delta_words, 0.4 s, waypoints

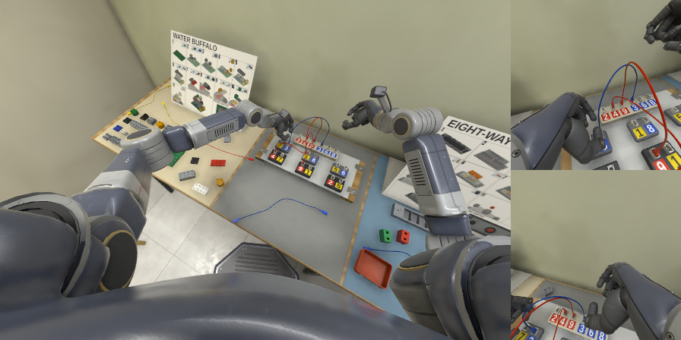R 315 458 464, -47 82 33, 51 -5 86, 18, tips 17 24 106, 17 70 107, 6 44 74, -10 40 67, -21 39 59. L 139 564 482, 46 87 -20, -46 4 -89, 5, tips 19 -33 106, 18 -61 107, 7 -44 68, -10 -41 61, -22 -41 54. Base. Camera 666, 0 87 49, 100 0 0

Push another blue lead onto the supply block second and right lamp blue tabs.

R down 1 open 1t500500500i500500500m500501500r500500500l500500500 L left 8 up 62 cw 1 open 24t497516502i498484500m500500505r500500503l501502505 B500500500
